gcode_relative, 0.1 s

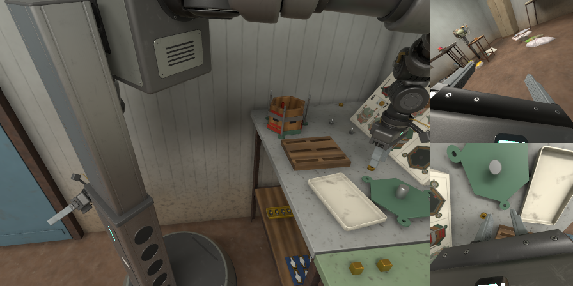R 472 -519 942, 0 1 -100, -98 19 0, 38. L -285 220 747, -99 -1 -14, 8 77 -63, 110. Base. Camera -263 -580 1422, 57 59 -57, 70 -72 -5

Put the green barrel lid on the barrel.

T1 G91 G1 X-7.3 Y-19.6 Z-2.9
